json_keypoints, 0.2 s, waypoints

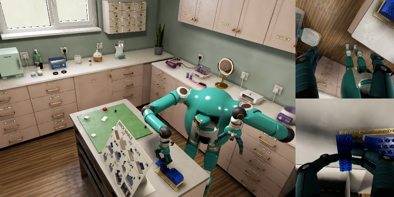R 529 -164 77, 1 0 -100, 38 93 0, 25, tips 0 -21 129, 12 21 130, -12 21 130. L 399 184 266, 0 0 -100, 0 -100 0, 126, tips 0 75 145, 12 -74 147, -12 -74 147. Base. Camera 1460 160 1105, -78 -38 -50, -46 89 5
{"right": {"points": [528.4, -164.0, 196.9, 520.5, -184.7, 76.8, 537.6, -142.7, 77.0], "thumb": [0.0, -21.2, 128.9], "index": [11.5, 21.3, 130.2], "middle": [-11.5, 21.3, 130.2]}, "left": {"points": [399.3, 184.1, 385.7, 399.3, 110.5, 266.1, 399.2, 256.6, 265.4], "thumb": [0.0, 75.1, 145.4], "index": [11.5, -74.0, 146.6], "middle": [-11.5, -74.0, 146.6]}, "base": [0.0, 0.0, 0.000]}

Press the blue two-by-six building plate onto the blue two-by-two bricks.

{"right": {"points": [525.2, -164.8, 193.5, 521.4, -177.4, 73.3, 532.9, -149.0, 73.8], "thumb": [0.0, -11.2, 123.1], "index": [11.5, 13.2, 126.2], "middle": [-11.5, 13.2, 126.2]}, "left": {"points": [399.2, 184.0, 385.6, 399.2, 110.4, 266.0, 399.2, 256.5, 265.3]}}
